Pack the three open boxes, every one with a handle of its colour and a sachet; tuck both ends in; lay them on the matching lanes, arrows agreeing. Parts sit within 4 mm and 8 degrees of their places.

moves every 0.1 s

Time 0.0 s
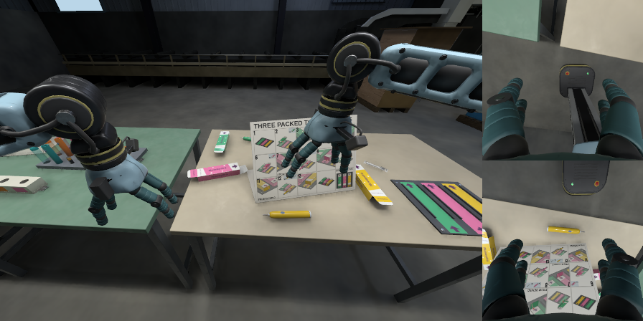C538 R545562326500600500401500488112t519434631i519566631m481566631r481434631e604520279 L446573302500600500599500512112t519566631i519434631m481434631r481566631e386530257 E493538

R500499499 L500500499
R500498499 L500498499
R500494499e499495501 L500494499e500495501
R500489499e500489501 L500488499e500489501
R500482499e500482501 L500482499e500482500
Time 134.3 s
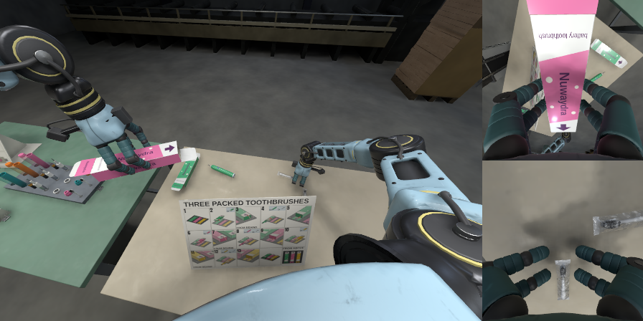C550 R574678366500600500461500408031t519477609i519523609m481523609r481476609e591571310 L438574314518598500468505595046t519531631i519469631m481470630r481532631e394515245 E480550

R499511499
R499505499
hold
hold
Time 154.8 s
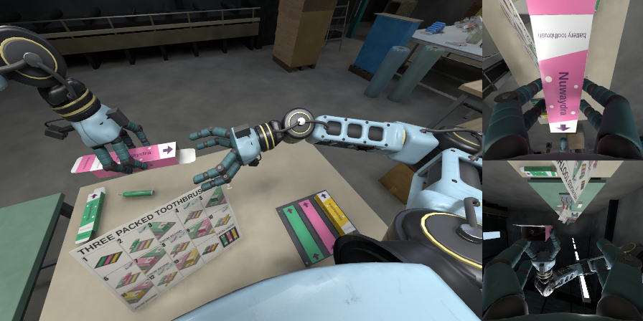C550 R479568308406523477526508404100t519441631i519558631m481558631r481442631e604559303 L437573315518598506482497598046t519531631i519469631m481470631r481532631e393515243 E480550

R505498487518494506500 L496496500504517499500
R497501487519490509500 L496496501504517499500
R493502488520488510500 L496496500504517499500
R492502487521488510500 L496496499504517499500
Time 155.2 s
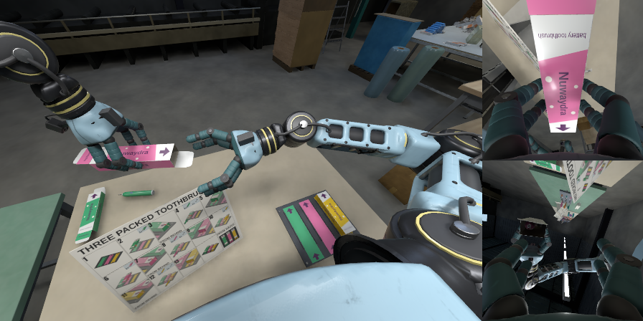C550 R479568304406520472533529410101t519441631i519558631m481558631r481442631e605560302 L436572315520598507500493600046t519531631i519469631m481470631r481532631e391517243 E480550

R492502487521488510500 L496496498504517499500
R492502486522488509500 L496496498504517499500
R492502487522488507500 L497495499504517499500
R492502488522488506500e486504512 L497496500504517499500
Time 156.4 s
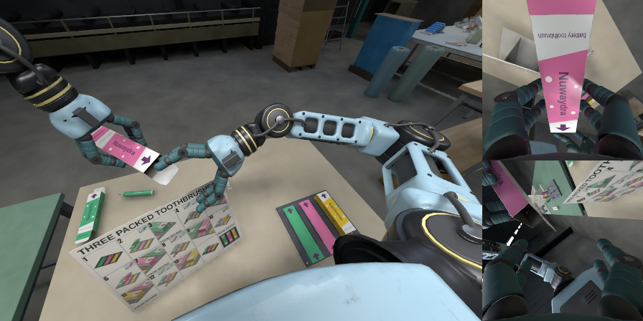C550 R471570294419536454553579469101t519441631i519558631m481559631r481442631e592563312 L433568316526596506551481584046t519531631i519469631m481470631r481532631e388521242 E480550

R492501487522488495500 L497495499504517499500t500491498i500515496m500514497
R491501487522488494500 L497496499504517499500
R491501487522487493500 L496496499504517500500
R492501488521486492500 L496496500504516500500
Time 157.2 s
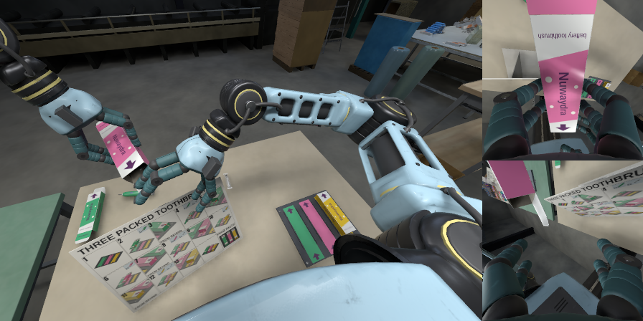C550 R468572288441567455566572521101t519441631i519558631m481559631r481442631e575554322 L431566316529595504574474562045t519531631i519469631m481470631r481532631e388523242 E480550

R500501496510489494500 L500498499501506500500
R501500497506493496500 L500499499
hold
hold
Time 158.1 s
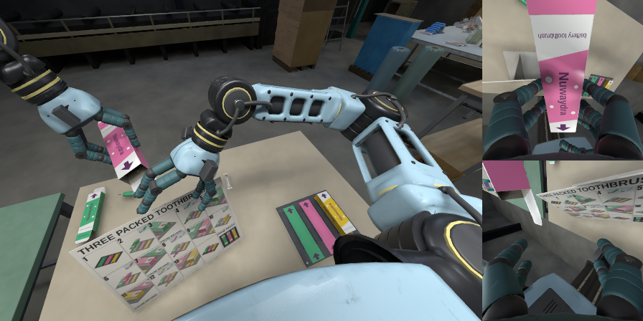C550 R468575287447573457567567532101t519441631i519558631m481559631r481442631e570552323 L431566316530595503577474559045t519531631i519469631m481470631r481532631e388523243 E480550

R501527502
R501523503502501501500
R500517504
R498511505
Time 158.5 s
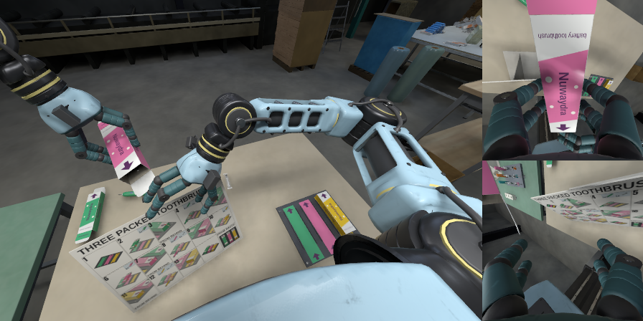C550 R467582288446573458566568533101t519441631i519558631m481559631r481442631e571555322 L431566316530595503577474559045t519531631i519469631m481470631r481532631e388523243 E480550

R496506507
R495502507
R494499507
R495498506
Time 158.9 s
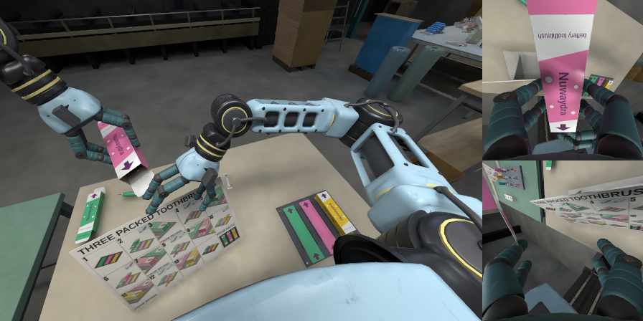C550 R466583291446573459566567533101t518441631i519558631m481559631r481442631e571556323 L431566316530595503577474559045t519531631i519469631m481470631r481532631e388523243 E480550

R496497504
R496496504
R496496504
R496495503
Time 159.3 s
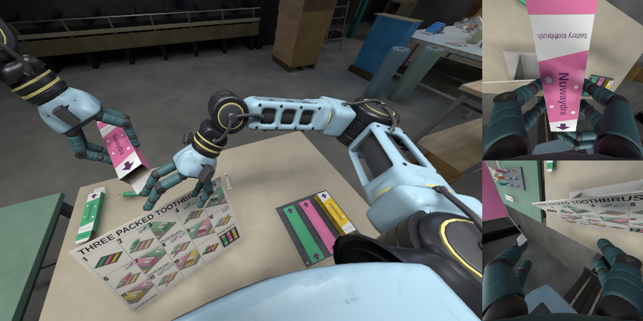C550 R464582292446573459566567533101t518441631i519558631m481559631r481442631e569556323 L431566316529596504577474559045t519531631i519469631m481470631r481532631e388523243 E480550

R497495502499501500500
R498493498495506497500
R500491493491512494500
R500489489488516491500
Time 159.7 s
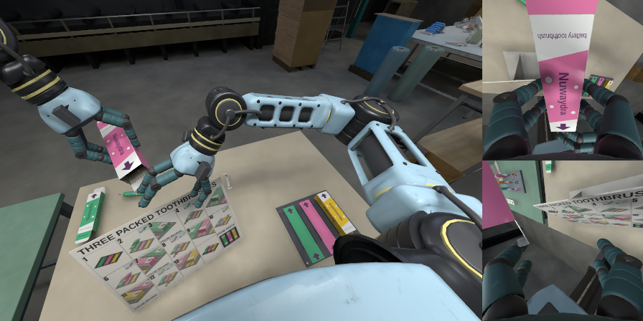C550 R464580292446573459570567525101t518441631i519558631m481559631r481442631e568555323 L431566316529595504577474559045t519531631i519469631m481470631r481532631e388523243 E480550

R500488487487518490500
R500487487486519489500t501499500
R499487488486519489500e497486501
R498487488486519489500e496485501
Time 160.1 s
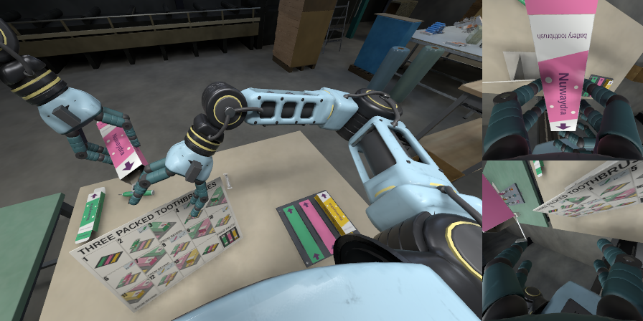C550 R463577288446573459580560501102t518440631i519558631m481559631r481442631e567552324 L431567316529596504577474559045t519531631i519469631m481470631r481532631e388524243 E480550

R497487489486519489500t501500500e495485501
R496487489485519489500e492484500
R495486490485519489500e491485500
R494486491485519489500t501501500e490486500
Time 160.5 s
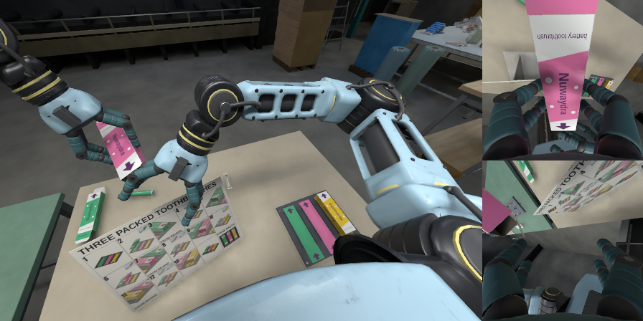C550 R462572285446573459584549477102t519440631i519558631m481559631r481442631e565546324 L431566316529596504577474559045t519531631i519469631m481470631r481532631e388523243 E480550

R493485492486520489500e490486500
R492486493486519489500
R492487494487519490500
R494491496490514493500
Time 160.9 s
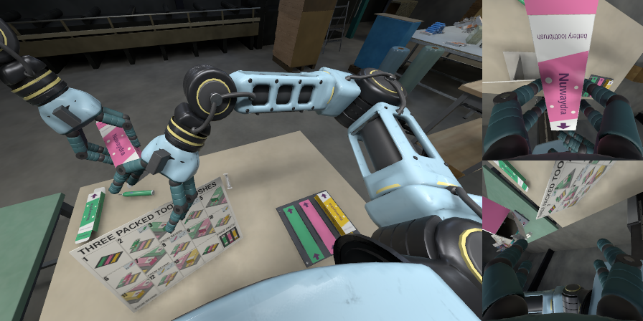C550 R459568283446573459582534454101t519441631i519558631m481559631r481442631e562542324 L431566316529596504577474559045t519531631i519469631m481470631r481532631e388523243 E480550

hold
R499498498t501500501
R501499499499501499500
hold
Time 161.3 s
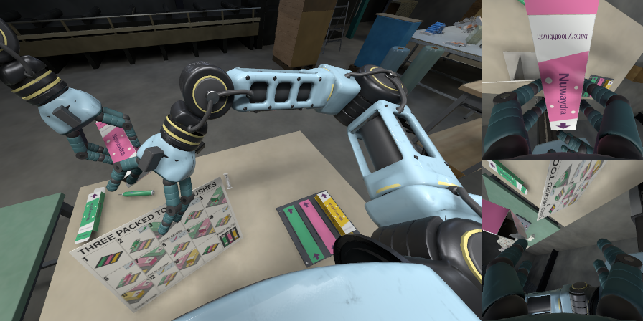C550 R458567283446573459580531449101t519441632i519558631m481559631r481442631e561541324 L431567316529596504577474559045t519531631i519469631m481470631r481532631e388523243 E480550

hold
R497496499495506497500
R493493499492511494500t500500499
R490491499490514492500
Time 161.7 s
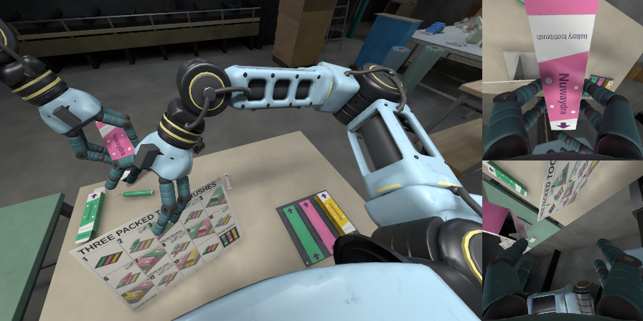C550 R457566283446573459578525443101t519442632i519558631m481559631r481442631e560540323 L431566316529596504577474559045t519531631i519469631m481470631r481532631e388523243 E480550

R491493500491512493500
R495497502497504497500
R499501505503496502500
R503505507508489507500
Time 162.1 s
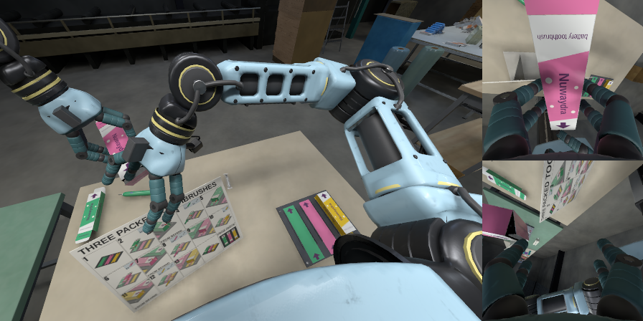C550 R455565284446574459576521439100t519442631i519558631m481559631r481442631e558538323 L431567316529596504577474559045t519531631i519469631m481470631r481532631e388523243 E480550

R506508508512484510500
R507509509514482511500
R507510509515480511500t500496499
R506510509515480511500
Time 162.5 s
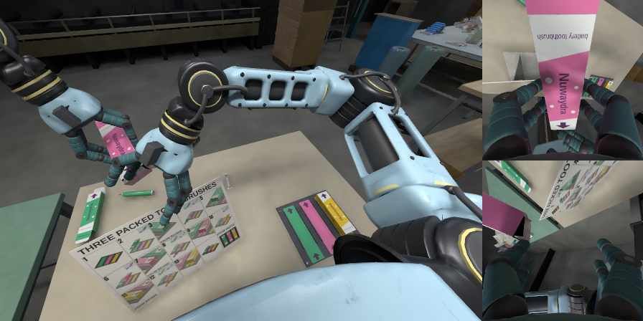C550 R457568287446573459583538458098t518444632i519558631m481559631r481442631e560542324 L431566316529596504577474559045t519531631i519469631m481470631r481532631e388523243 E480550

R506510509515480511500t501495499
R505509510515480511500t501495499
R504509511515481511500t501495499
R504508511515481511500t501496499
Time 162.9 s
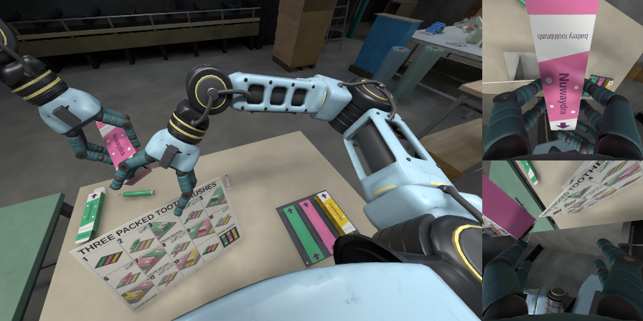C550 R458571290446573459584552483101t518441631i519558631m481559631r481442631e562546324 L431566316529596504577474559045t519531631i519469631m481470631r481532631e388523243 E480550

R503507510514482511500
R502502506510487508500
R502497501507492505500
R503496497508494506500
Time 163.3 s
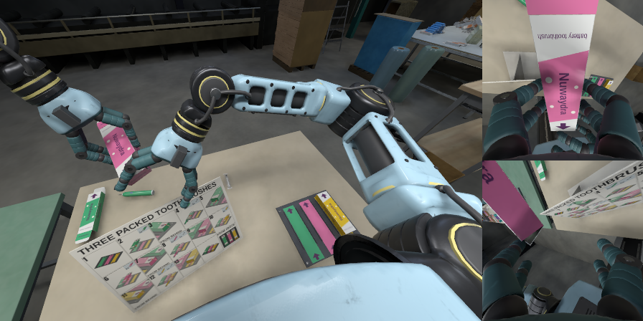C550 R458571292445573459580560500104t519438630i519558631m481559631r481442631e562549324 L431566316529595504577474559045t519531631i519469631m481470631r481532631e388523243 E480550

R505499496511493508500t501501500
R506504497513493509500t500502501
R506507499512493508500t500503501
R505509500511494507500
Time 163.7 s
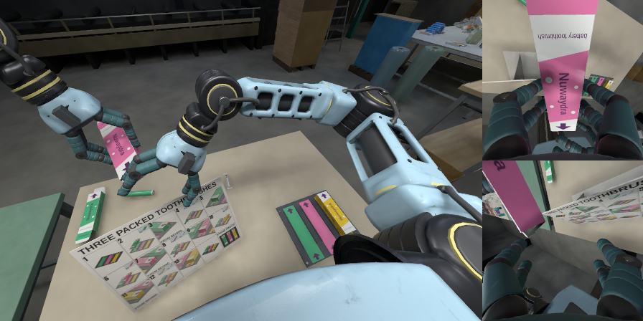C550 R460573292442573464574566514102t519440631i519558631m481559631r481442631e565549324 L431566316530595503577474559045t519531631i519469631m481470631r481532631e388523243 E480550

R504510500510494507500
R503510503510495506500 Li500514497
R501509504509495505500
R500508506508495505500
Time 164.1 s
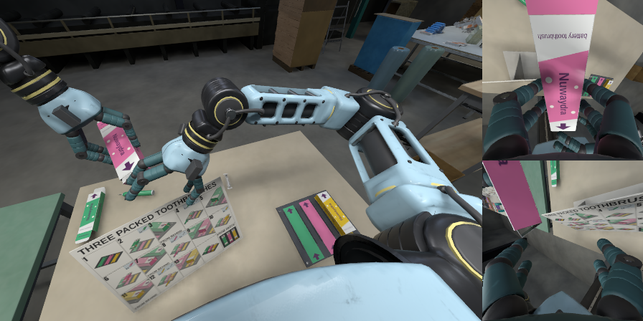C550 R460576293439573468569568525101t519441631i519558631m481559631r481442631e567551324 L431566316530595503577474559045t519531631i519469631m481470631r481532631e388523243 E480550

R499508506508496504500
R498506507506497503500
R497504507
R496501507
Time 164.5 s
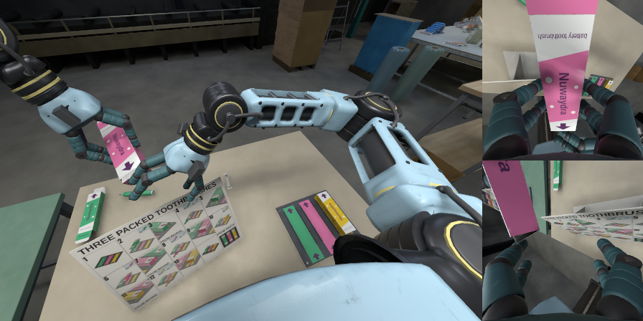C550 R459577295438573470566569531101t519441631i519558631m481559631r481442631e568552323 L431566316530595503577474559045t519531631i519469631m481470631r481532631e388523243 E480550

R495500506
R497500504
R500499501t499500500
R509498495
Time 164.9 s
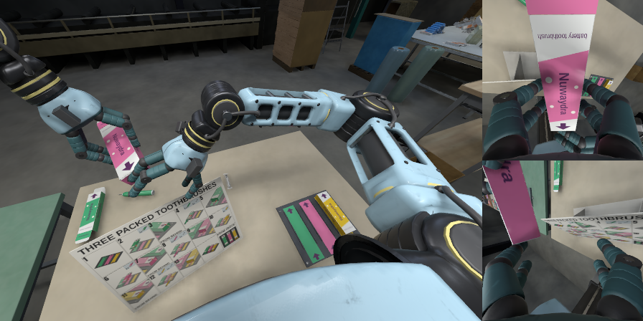C550 R458578297438573470565569531101t518441631i519558631m481559631r481442631e567553324 L431566316530595503577474559045t519531631i519469631m481470631r481532631e388523243 E480550

R517496489
R522496485
R521496485e519496497
R515497489t501500500
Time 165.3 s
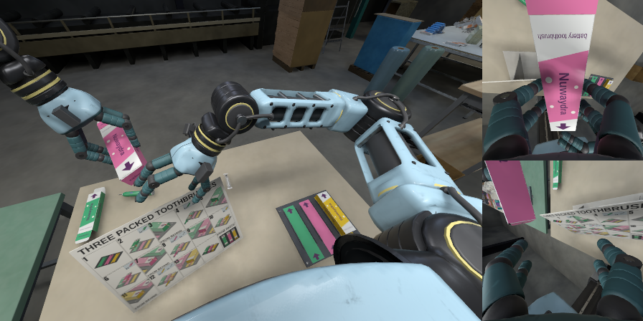C550 R464576293437572471565569531101t518441631i519558631m481559631r481442631e571552323 L431566316530595503577474559045t519531631i519469631m481470631r481532631e388523243 E480550

hold
R504499497
hold
hold
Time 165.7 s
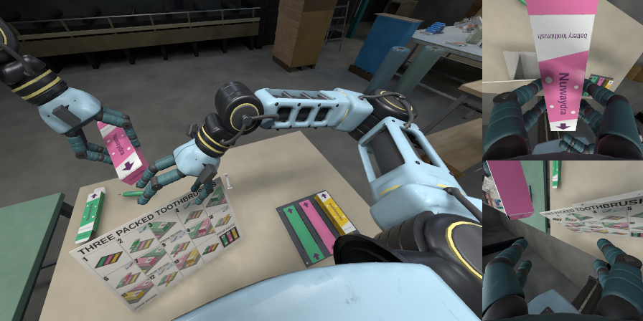C550 R465576292438573471566569531101t519441631i519558631m481559631r481442631e573551322 L431566316530595503577474559045t519531631i519469631m481470631r481532631e388523243 E480550

hold
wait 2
R508488505497494506500 L504497493500502500500
R514477512495488511500 L507496488500504500500
R518469520493486516500 L510494484500505500500
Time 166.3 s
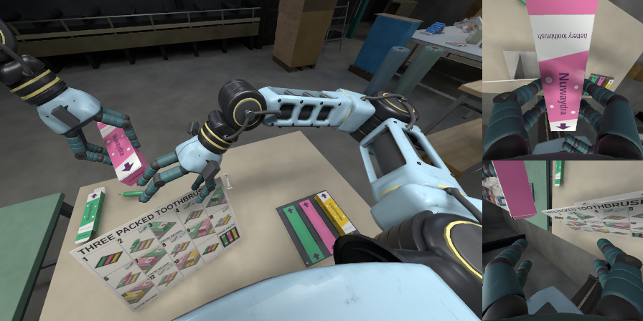C550 R467574293436570466561572532101t519441631i519558631m481559631r481442631e576553322 L432566315530595503577474558045t519531631i519469631m481470631r481532631e388523242 E480550

R518468526491487518500 L511494483500505500500
R513471532490492519500 L511494483500505500500
R507474537489497519500 L510494483500506499500
R499478540488501519500 L510494482499506499500
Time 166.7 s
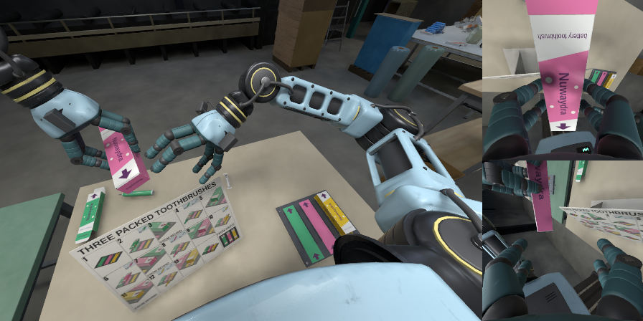C550 R470564302429553453543585531101t519441631i519558631m481559631r481442631e581559319 L434564310530595502580474553045t519531631i519469631m481470631r481532631e386523240 E480550

R493482541488503518500 L510494482499506499500
R487485540489505518500 L510494482499506499500
R483488539489506517500 L510494482499506500500e500495494
R480490539490506517500 L510494482500506500500
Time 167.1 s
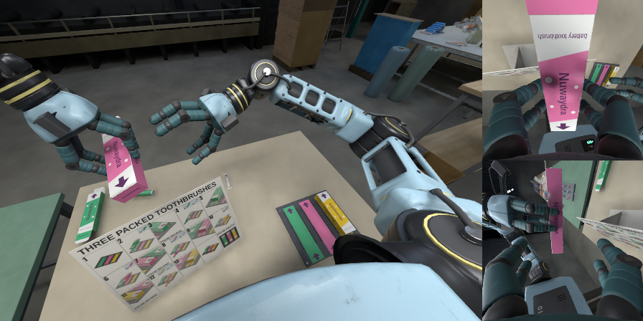C550 R467559314420533451528594519101t519441631i519558631m481559631r481442631e580565318 L437563305531595499583474548045t519531631i519469631m481470631r481532631e386523238 E480550

R479491538490506517500 L511494481500506500500
R477493537490506517500 L511493481500506499500
R475494535490506517500 L510493482499506499500
R471496531490507517500 L510494482499506499500
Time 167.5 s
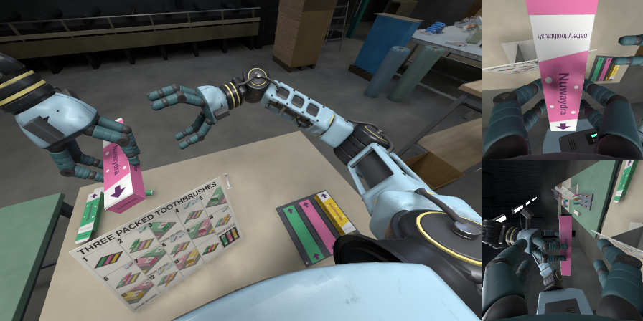C550 R460556326413513452511599507101t519441631i519558631m481559631r481442631e573571319 L441561300531595497586473543045t519531631i519469631m481470631r481532631e385522236 E480550

R467497528490507518500 L510494482499505499500
R463498524489507518500 L510494483499505500500
R460497520487506517500 L509494484500505500500
R456498513484505515500 L508495486500505500500
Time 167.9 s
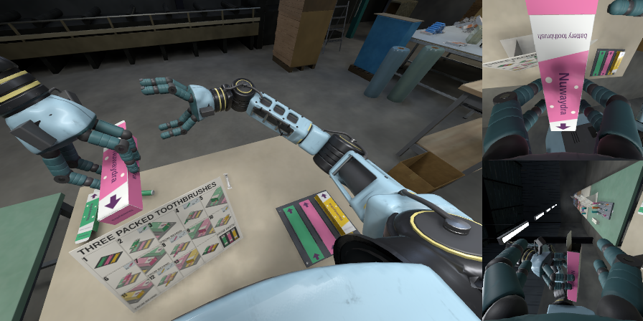C550 R450554335410492458493600496101t519441631i519558631m481559631r481442631e562579318 L443559295531595495588473538045t519531631i519469631m481470631r481532631e385522235 E480550

R455497507481504513500 L507496488
R461497500481502510500 L506497491499503499500
R470497498484502507500 L504497493
R482497497
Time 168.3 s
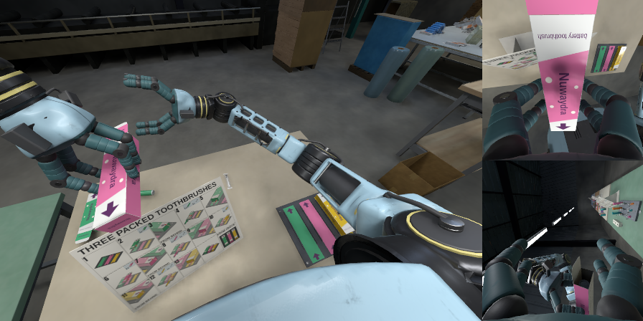C550 R437553337411474463481596477101t519441631i519558631m481559631r481442631e549584316 L445558292531595493590473535045t519531631i519469631m481470631r481532631e385521234 E480550

R491498497495501502500
hold
hold
hold
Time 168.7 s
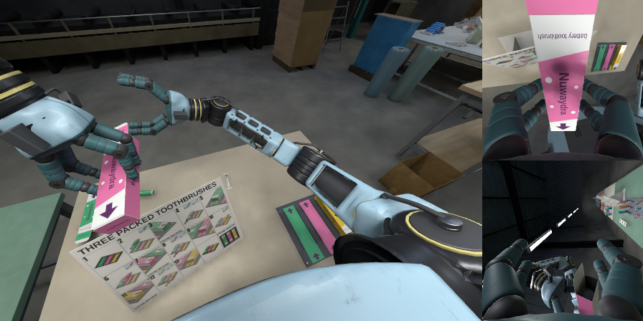C550 R435553336411471465479594473101t519441631i519558631m481559631r481442631e547585315 L445558291531595493590473535045t519531631i519469631m481470631r481532631e385521234 E480550

hold
R497492498498500499500e498493504
R493484497497500498500e496488506
R491478496496500498500e494485507
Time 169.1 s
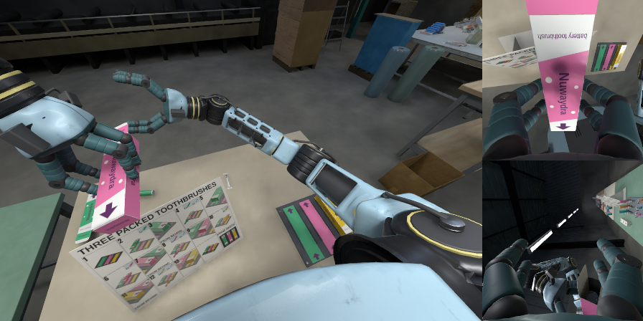C550 R433550336411471465480594472101t519441631i519558631m481559631r481442631e547584316 L445558292531595493590473535045t519531631i519469631m481470631r481532631e385521234 E480550

R492476494
R495480494498500499500
R498484493
R501489492
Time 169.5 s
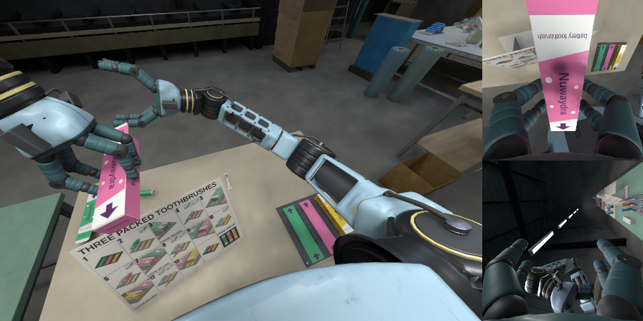C550 R431545335410471466482593469101t519441631i519558631m481559631r481442631e546581317 L445558292531595493590473535045t519531631i519469631m481470631r481532631e385522234 E480550

R503493491
R504496490
R505499490
R505500490
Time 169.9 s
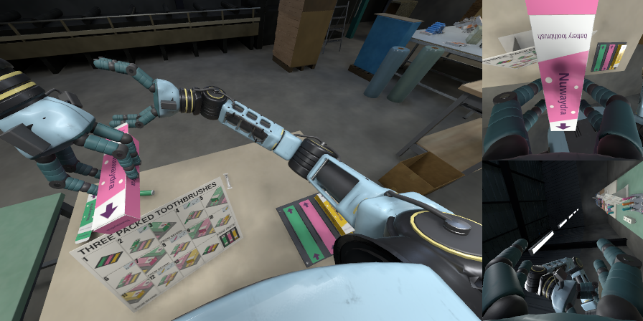C550 R432544332410471466482593469101t519441631i519558631m481558631r481442631e547581318 L445558291531595493590473535045t519531631i519469631m481470631r481532631e385522234 E480550

R505501491
R505502492
R505503492
R505503493
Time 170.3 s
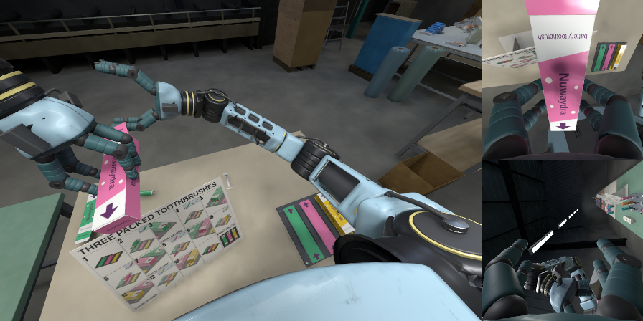C550 R433545330410471466481593470101t519441631i519558631m481558631r481442631e549582317 L445558291531595493590473535045t519531631i519469631m481470631r481532631e385522234 E480550

R504503494498499500500m500501500
R502505498493497498500 Li500513497m500514496
R500508502487496495500m500501500
R499511504482494493500
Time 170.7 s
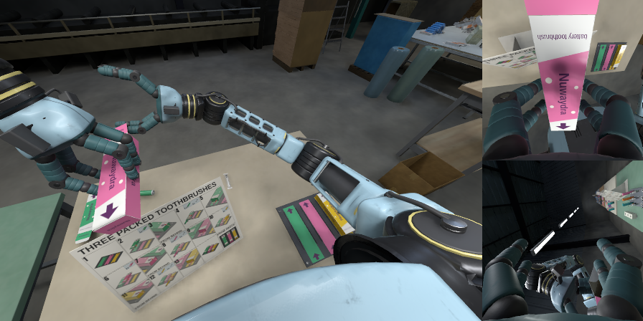C550 R433546330410471466485591462101t519441631i519558631m481559631r481442631e550583317 L445558291531595493590473535046t519531631i519469631m481470630r481532631e385522234 E480550

R498513505479493492500
R498513505478493492500
R498514504478493492500
R498514503478493492500
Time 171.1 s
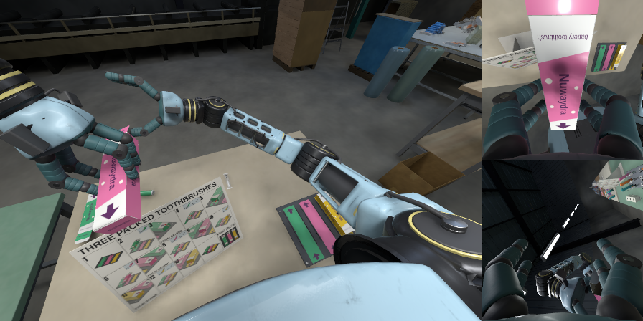C550 R432551332410471466495582442101t519441631i519558631m481559631r481442631e549583317 L445558291531595493590473535045t519531631i519469630m481470630r481532631e385521234 E480550

R499514502478493491500m500501499
R499514501478493491500
R499514500478492491500
R499515499478493492500 L501500499500500500500
